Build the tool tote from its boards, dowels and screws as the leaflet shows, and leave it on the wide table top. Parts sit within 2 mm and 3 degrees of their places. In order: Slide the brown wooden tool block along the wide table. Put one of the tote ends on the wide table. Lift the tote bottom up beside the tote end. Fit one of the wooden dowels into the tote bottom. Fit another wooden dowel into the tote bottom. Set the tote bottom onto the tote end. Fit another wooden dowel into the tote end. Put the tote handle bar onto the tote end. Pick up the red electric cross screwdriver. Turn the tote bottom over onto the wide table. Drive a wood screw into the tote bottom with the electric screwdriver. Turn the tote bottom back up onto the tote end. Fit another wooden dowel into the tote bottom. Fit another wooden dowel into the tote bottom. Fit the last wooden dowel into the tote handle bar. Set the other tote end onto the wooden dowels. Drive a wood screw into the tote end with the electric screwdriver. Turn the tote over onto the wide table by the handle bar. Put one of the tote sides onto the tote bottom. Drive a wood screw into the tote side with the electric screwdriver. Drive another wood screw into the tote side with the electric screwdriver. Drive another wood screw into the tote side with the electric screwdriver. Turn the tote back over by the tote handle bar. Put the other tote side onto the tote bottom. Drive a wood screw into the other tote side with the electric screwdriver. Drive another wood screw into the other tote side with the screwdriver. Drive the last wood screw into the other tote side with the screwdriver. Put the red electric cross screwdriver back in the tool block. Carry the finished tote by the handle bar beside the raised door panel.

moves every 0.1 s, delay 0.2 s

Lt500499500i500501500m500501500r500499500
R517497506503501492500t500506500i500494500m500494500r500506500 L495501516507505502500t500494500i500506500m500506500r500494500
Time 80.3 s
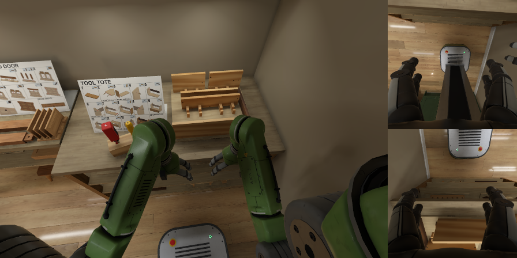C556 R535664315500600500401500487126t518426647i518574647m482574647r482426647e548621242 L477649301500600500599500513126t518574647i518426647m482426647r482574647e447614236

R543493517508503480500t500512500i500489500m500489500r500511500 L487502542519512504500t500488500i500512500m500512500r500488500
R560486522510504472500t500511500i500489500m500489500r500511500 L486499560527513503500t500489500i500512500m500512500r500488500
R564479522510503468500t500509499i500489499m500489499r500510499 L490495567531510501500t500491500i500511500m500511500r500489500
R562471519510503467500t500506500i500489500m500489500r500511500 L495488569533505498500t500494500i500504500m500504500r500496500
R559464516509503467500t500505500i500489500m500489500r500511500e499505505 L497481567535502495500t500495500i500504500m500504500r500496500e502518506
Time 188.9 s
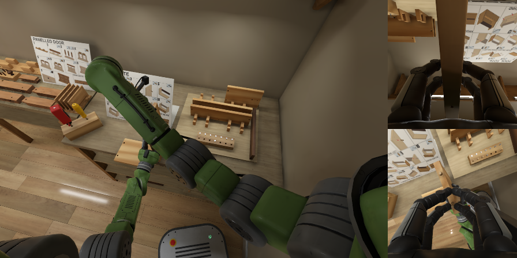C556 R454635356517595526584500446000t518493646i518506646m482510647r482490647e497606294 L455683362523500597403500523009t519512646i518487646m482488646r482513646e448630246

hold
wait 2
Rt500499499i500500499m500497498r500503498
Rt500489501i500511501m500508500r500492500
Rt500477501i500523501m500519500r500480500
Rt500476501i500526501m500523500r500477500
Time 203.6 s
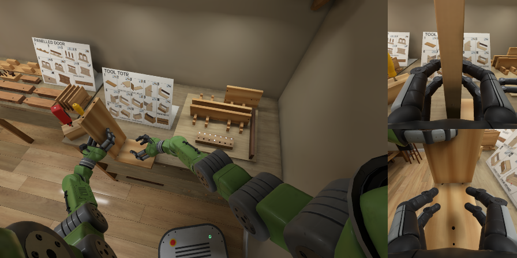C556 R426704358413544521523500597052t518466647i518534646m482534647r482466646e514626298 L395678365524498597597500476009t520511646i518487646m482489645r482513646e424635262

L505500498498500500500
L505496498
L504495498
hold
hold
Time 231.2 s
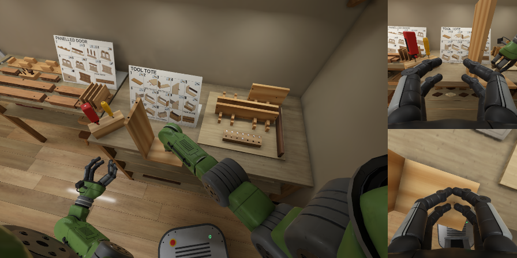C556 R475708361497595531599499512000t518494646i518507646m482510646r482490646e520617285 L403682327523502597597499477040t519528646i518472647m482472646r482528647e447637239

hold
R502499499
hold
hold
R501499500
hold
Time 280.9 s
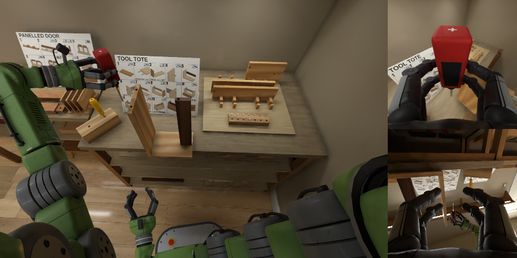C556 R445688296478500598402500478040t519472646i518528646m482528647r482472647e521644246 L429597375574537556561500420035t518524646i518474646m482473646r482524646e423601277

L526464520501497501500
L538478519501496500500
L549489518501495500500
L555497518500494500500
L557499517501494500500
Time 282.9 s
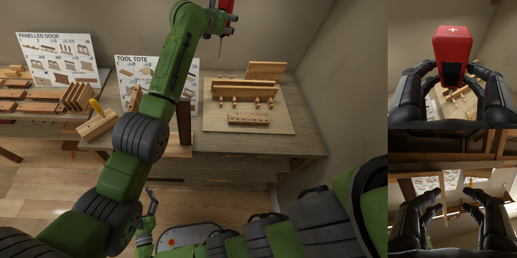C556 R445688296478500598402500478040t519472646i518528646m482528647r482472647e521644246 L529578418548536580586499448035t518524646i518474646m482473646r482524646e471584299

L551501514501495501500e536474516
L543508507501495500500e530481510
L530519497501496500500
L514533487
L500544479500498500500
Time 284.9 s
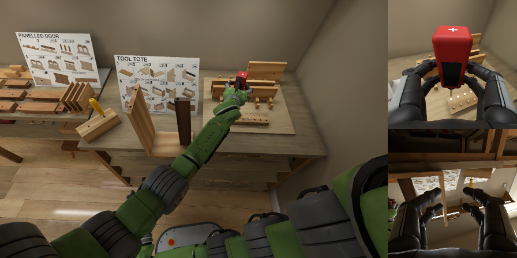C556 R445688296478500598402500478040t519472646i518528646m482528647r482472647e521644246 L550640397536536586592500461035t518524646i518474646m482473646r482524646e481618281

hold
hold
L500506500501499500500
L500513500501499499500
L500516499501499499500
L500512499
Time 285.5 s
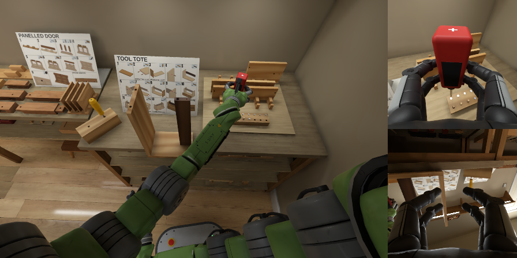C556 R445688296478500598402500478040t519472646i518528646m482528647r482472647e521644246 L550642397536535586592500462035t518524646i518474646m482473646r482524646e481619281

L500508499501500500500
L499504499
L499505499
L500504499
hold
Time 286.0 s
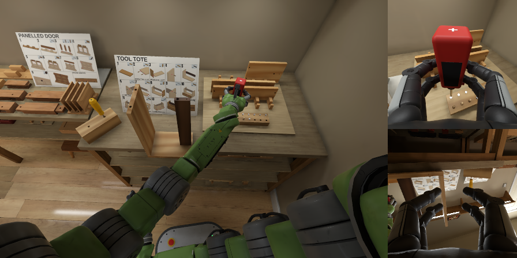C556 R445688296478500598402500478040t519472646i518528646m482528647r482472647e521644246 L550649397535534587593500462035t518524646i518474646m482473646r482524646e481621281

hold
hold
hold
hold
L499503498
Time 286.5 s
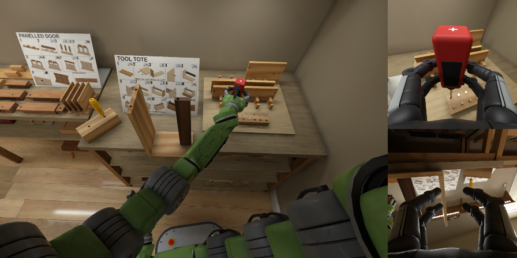C556 R445688296478500598402500478040t519472646i518528646m482528647r482472647e521644246 L550649398536534587593500462035t518524646i518474646m482473646r482524646e481621282

hold
hold
hold
hold
hold
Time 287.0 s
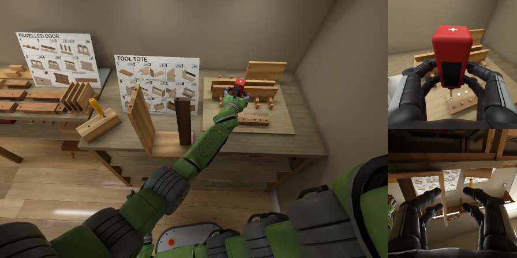C556 R445688296478500598402500478040t519472646i518528646m482528647r482472647e521644246 L550649397536534587593500462035t518524646i518474646m482473646r482524646e481621282

hold
hold
hold
L500494499
L500487499
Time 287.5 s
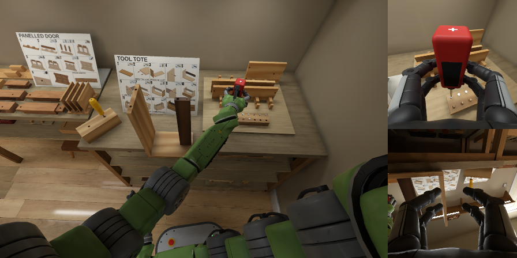C556 R445688296478500597403500478040t519472646i518528646m482528647r482472647e521644246 L550649397536534587593500462035t518524646i518474646m482473646r482524646e481621282

L500480499
L500478499
L500479499
L500481499
L500488499
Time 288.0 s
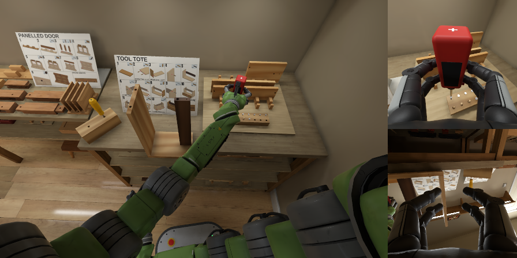C556 R445688296478500598402500478040t519472646i518528646m482528647r482472647e521644246 L550644397535534587593500462035t518524646i518474646m482473646r482524646e481620281

hold
Lt501463481i499552468m499551468r499451470
L500498499i499552468m499551468r499451470
Li499552468m499551468r499451470
Li499552467m499551468r499451469
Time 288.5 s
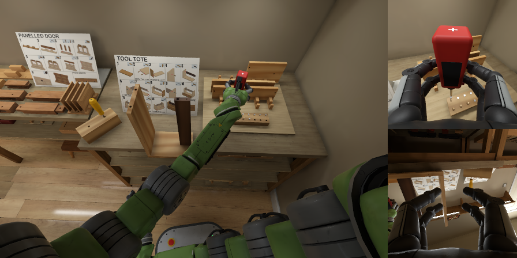C556 R445688296478500598402500478040t519472646i518528646m482528647r482472647e521644246 L550639397535534587593500462035t518524646i518474646m482473646r482524646e481618281

Li499552467m499551468r499451469
Li499552467m499551468r499451469
L499496498i499552468m499551468r499451470
L496485499
L490472500500499499500
L478461501500497499500
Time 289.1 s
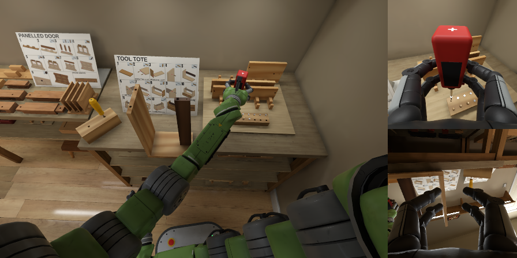C556 R445688296478500598402500478040t519472646i518528646m482528647r482472647e521644246 L550638397536534587593500462035t519524646i518474646m482474646r482524646e481618281

L467458502500495500500
L462458503500494500500
L463461504500494500500
L464462504500494500500
L464462504500493500500
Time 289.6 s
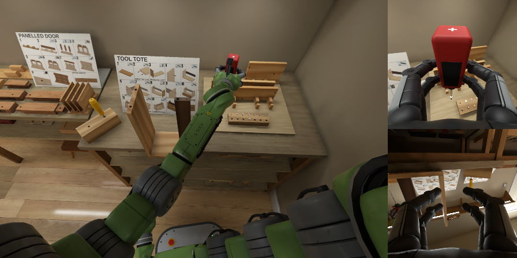C556 R445688296478500597403500478040t519472646i518528646m482528647r482472647e521644246 L535619399530534589595499469035t519524646i518474646m482474646r482524646e476616280

L463464503500493501500
L461465504500493501500
L460467504500493500500
L458470504500493500500
L457472504500493500500
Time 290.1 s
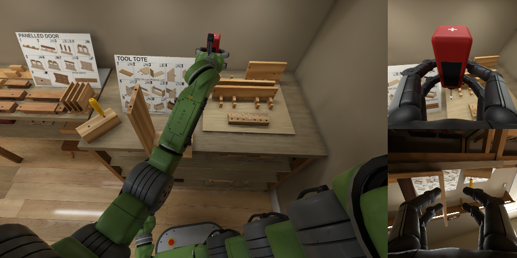C556 R445688296478500597403500478040t519472646i518528646m482528647r482472647e521644246 L515600401519534592598499480035t519524646i518474646m482474646r482524646e471612281

R500498502 L457471504500493500500
R500488515500504500500 L457472504500492500500
R501477530500507500500 L457475504500492500500
R501471537500509500500 L455480505500492501500
R501470537500509500500 L454482505500492501500
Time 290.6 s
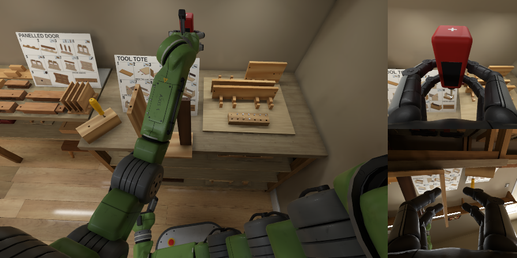C556 R445685300481500598402500481040t519472646i518528646m482528647r482472647e521644247 L492586404507534594600499493035t519524646i518474646m482474646r482524646e466607284

R500471535501509500500 L456486504500493500500
R500475531501508500500 L460489503501493500500
R500478526501506500500 L465490503501494500500
R501481522500505500500 L470491502500495500500
R501484519500505500500 L477493501500495500500
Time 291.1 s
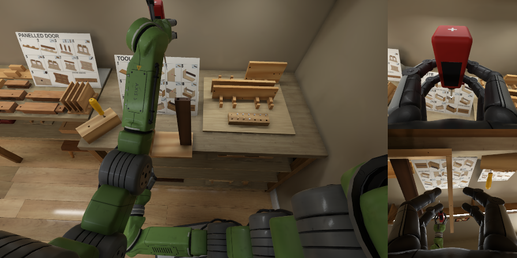C556 R446671319497500600400500497040t519472646i518528646m482528647r482472647e520643251 L469579407495534594600499506035t519524646i518474646m482474646r482524646e460603287

R501486516500504501500 L481494501500496501500
R501490511500503501500 L486495501500497501500
R501493507500502500500 L490496500500498500500
R501496503 L495497499
hold
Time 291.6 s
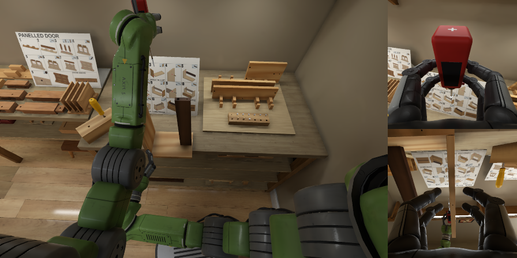C556 R446664328504501600400500504040t519472646i518528646m482528647r482472647e517641254 L457576409488534593599499513035t519524646i518474646m482474646r482524646e456601289

R501499499
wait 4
L502499498
hold
L502498498
hold
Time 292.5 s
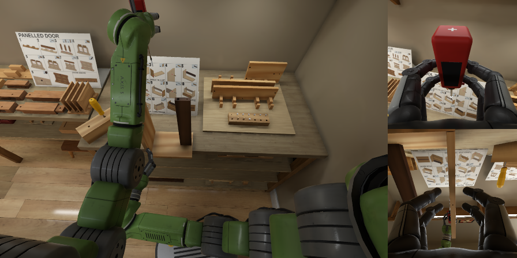C556 R446663329504501600400500504040t519472646i518528646m482528647r482472647e517641255 L456576409488534593599499513035t519524646i518474646m482474646r482524646e456601289

hold
R501499509501500500500t500502501i500498501m500497500r500503500
R501499520t500504501i500496501m500496500r500504500
R502499526t500501500i500499500m500499500r500501500
R502499528500499500500t500509497i500486496m500486496r500514496
R502499529t500502500i500498500m500499500r500501500
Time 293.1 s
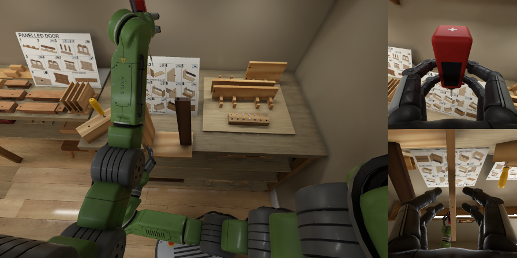C556 R446663333504500600400500504037t519473647i518527647m482526647r482474647e516641256 L456576409488534593599499513035t519524646i518474646m482474646r482524646e456601289

R502498529t500508498i500489497m500490497r500511497
R502499529t500497502i500505502m500505502r500495502
R502499527t500497501i500504501
R501499516
R501499505
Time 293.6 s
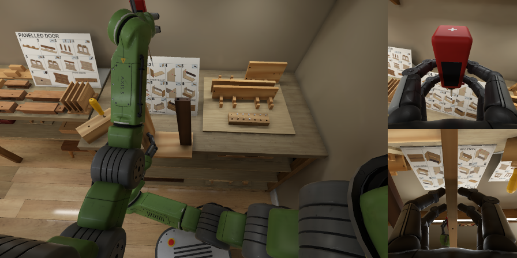C556 R447663349504500600400500504022t519480645i518518645m482518645r482482645e514639262 L456576409488534593599499513035t519524646i518474646m482474646r482524646e456601289

hold
hold
hold
hold
R501499499
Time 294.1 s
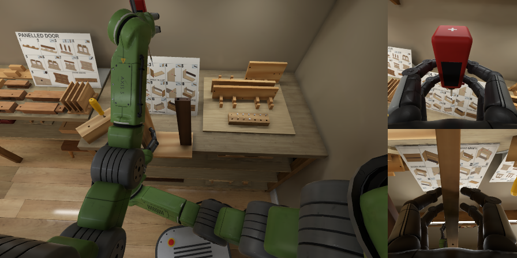C556 R447663354503500600400500503032t519476647i518524646m482523647r482476647e513639263 L456576409488534593599499513035t519524646i518474646m482474646r482524646e456601289

hold
R502499498
hold
hold
hold
Rt500505500i500496500m500495500r500505500
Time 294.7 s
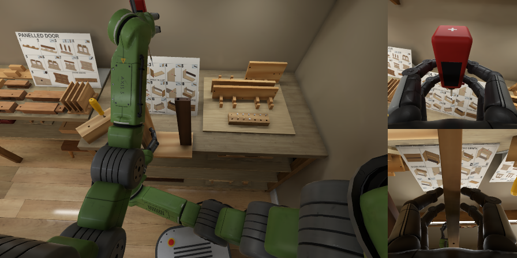C556 R447663353503500600400500503032t519476647i518524646m482523647r482476647e513639263 L456576409488534593599499513035t519524646i518474646m482474646r482524646e456601289

hold
Rt500505500i500495500m500495500r500506500
Rt500505500i500496500m500495500r500506500
Rt500505500i500496500m500495500r500506500
Rt500505500i500496500m500495500r500506500
Rt500505500i500495500m500495500r500506500
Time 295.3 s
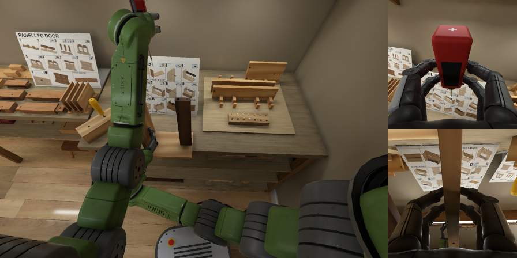C556 R447663353503500600400500503019t519483647i518518646m482517647r482483647e513639263 L456576409488534593599499513035t519524646i518474646m482474646r482524646e456601289

Rt500503500m500499500r500501500
Rt500502499i500499500m500497499r500503499
Rt500515492i500479490m500477489r500523488
Rt500528483i500462476m500459474r500540473
Rt500536475i500452462m500451460r500549460
Rt500535477i500453464m500452462r500548462
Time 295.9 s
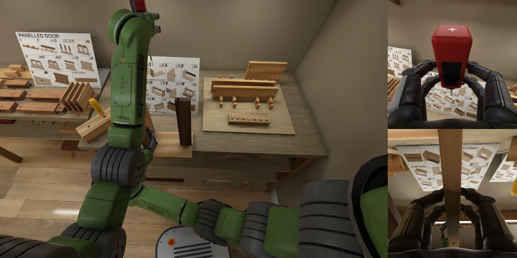C556 R448663353503500600400500503011t519488646i518514646m482514647r482488646e513639263 L456576409488534593599499513035t519524646i518474646m482474646r482524646e456601289

R500499498t500534477m500452462 L501498498
Rr500547463
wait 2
R500485499 L498481487500507500500
R501472498 L495463475500514500500
R502466498501500496500 L493453467501518500500
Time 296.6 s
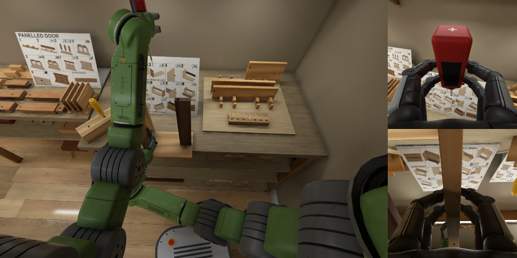C556 R447663353503500600400500503009t519489645i518514645m482513646r482489646e513639263 L456576408489535593599499512035t519524646i518474646m482474646r482524646e456601289

R506471499501500488500t499532479m500454464r500548462 L493456467501517500500
R511480501501501479500 L497471478500511500500
R515488502500501473500
R518492504499500470500
R518492504500500469500
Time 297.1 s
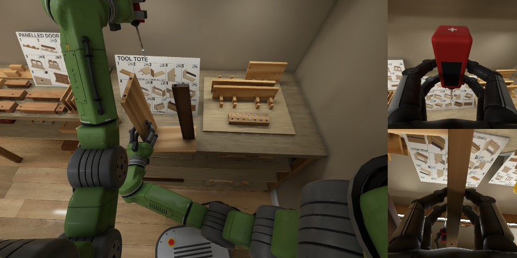C556 R451651354504500600402520504009t519490645i518515646m482512646r482488646e519640262 L454558396512534593599499487035t519524646i518474646m482474646r482524646e448595287

R517492502500500469500
R516492501500501469500 L500497496
R516492501500501468500
R516493501500500468500
R516493502500500469500
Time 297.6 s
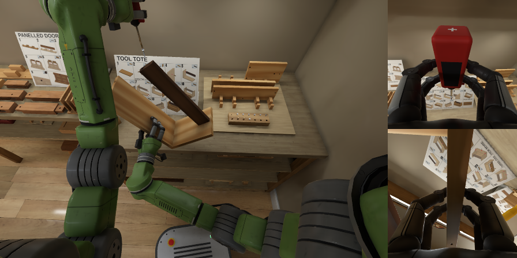C556 R459648356504501600426567503009t519490645i518515646m482512646r482488646e525641260 L454558396512534593599499487035t519524646i518474646m482474646r482524646e447594286

R517492503500500469500
R517493502500500469500
R516492501500500469500m500453463r500548461
R516492501500501469500
R516492501500501470500
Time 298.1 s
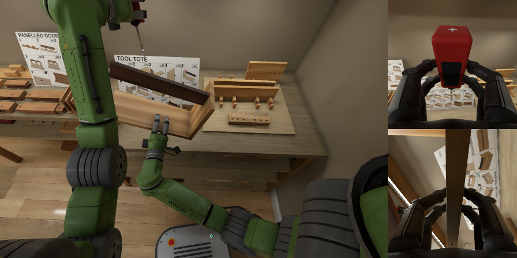C556 R467645357504500600473596501009t519490645i518515646m482513646r482488646e532641257 L454558396512534593599499487035t519524646i518474646m482474646r482524646e447594286

R516493502500500470500
R516493502499500470500
R516492502499500470500
R516492502500500470500i500452463r500547462
R516492502500500470500
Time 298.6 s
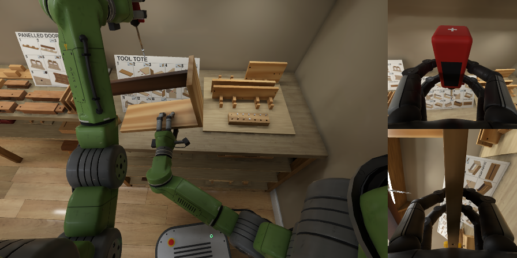C556 R475642359504501600528596498009t519490645i518514646m482513646r482489646e538640255 L454558396512534593599499487035t519524646i518474646m482474646r482524646e447594286

R517492501500501470500
R516492501500501471500
R516493502500500471500
R516492502499500471500
R516492502499500472500r500545464
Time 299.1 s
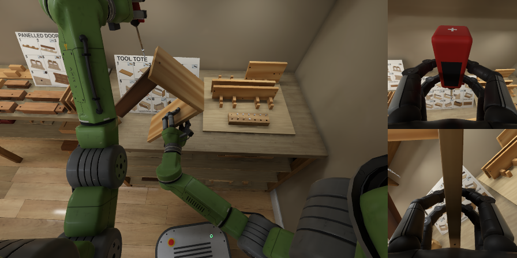C556 R484639361505500600575567496009t518489645i518514645m482514646r482490646e543638253 L454558396512534593599499487035t519524646i518474646m482474646r482524646e447594286

R516492502500500472500
R516493501500500472500 L500496495500502500500
R515496501500500473500 L497486483500510500500
R513500501500500476500 L493476470500519500500e477492500
R508508500500501486500i500455464m500451462 L490476460500524500500e471492499
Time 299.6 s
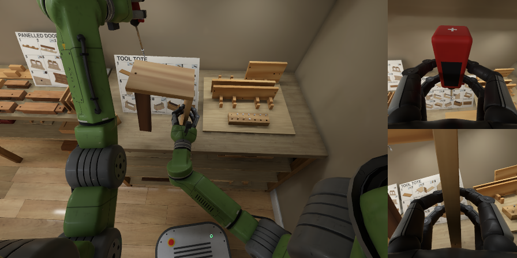C556 R492637363504500600598518496009t518488646i518513645m482515646r482490646e547636249 L454557395515535593599499484035t519524646i518474646m482474646r482524646e447594286

R503515499e499501501 L489485458500527500500e468495498
R501516498e499505501 L490497460500527500500e470499495
R500512499e499503501 L492506463500526500500e474501493
R500511499 L495512471500519500500
R501511498 L497515480500511500500
